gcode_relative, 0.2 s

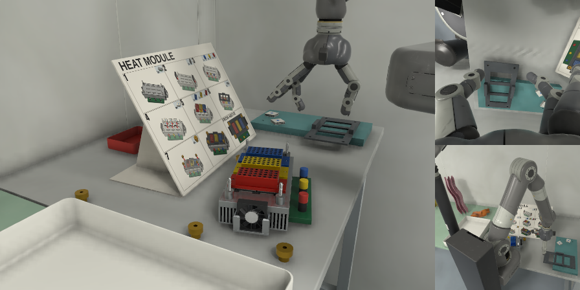R 425 -121 126, 0 0 -100, 92 39 0, 88, tips 0 -60 176, 30 124 157, 0 51 178, -30 123 159. Base. Camera -67 699 361, 69 -64 -35, -68 -73 0

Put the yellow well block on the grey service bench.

G91 G1 X-9.7 Y45.7 Z0.0 A-0.2 B-0.3 C1.7 S85.1
M100 (thumb) 0.0 -0.9 0.1
M100 (index) 0.0 3.9 -2.4
M100 (middle) 0.0 15.1 1.8
M100 (ring) 0.0 2.3 -1.9
